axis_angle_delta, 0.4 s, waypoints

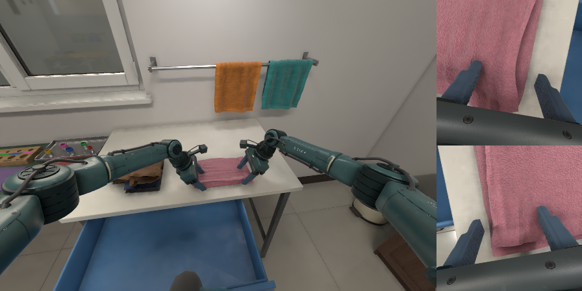R 595 -191 812, 11 46 -88, 99 0 12, 71. L 591 -22 811, 11 -45 -89, -99 0 -12, 71. Base. Camera 115 -13 1337, 79 -12 -60, -15 -99 0

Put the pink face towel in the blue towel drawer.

right position: 0.0 0.0 -0.7; rotation: 0.68 0.12 -0.72 0.7; gripper: 7.1
left position: 0.0 0.0 -0.7
base: 0.0 0.0 0.0
